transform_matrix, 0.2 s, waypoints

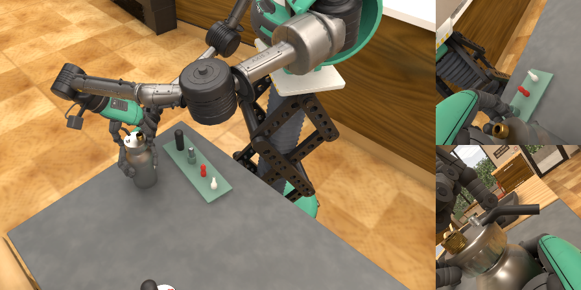R 459 201 92, -29 92 -26, 95 30 1, 49, tips 15 13 123, 21 76 125, 4 78 125, -12 82 121, -27 90 109. L 465 179 175, -1 -4 -100, 100 -4 -1, 57, tips 16 -11 124, 24 -83 126, 6 -82 126, -11 -43 56, -22 -42 51. Base. Camera 355 781 794, -12 -66 -74, -98 18 1
right matrix: -0.088 0.954 -0.287 0.459 0.246 0.300 0.922 0.201 0.965 0.011 -0.261 0.092; gripper: 0.049; thumb: 0.015 0.013 0.123; index: 0.021 0.076 0.125; middle: 0.004 0.078 0.125; ring: -0.012 0.082 0.121; little: -0.027 0.090 0.109
left matrix: 0.041 0.999 -0.012 0.465 0.998 -0.042 -0.040 0.179 -0.040 -0.010 -0.999 0.175; gripper: 0.057; thumb: 0.016 -0.011 0.124; index: 0.024 -0.083 0.126; middle: 0.006 -0.082 0.126; ring: -0.011 -0.043 0.056; little: -0.022 -0.042 0.051
base: 0.000 0.000 0.000

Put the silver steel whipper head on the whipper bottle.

right matrix: -0.080 0.954 -0.289 0.459 0.248 0.300 0.921 0.201 0.965 0.002 -0.261 0.090; gripper: 0.034; thumb: 0.017 0.053 0.113; index: 0.020 0.054 0.120; middle: 0.005 0.064 0.121; ring: -0.013 0.075 0.121; little: -0.028 0.089 0.109
left matrix: -0.025 1.000 -0.008 0.466 0.999 0.025 -0.040 0.179 -0.040 -0.009 -0.999 0.188; gripper: 0.061; thumb: 0.016 -0.007 0.124; index: 0.024 -0.087 0.126; middle: 0.006 -0.086 0.126; ring: -0.011 -0.044 0.056
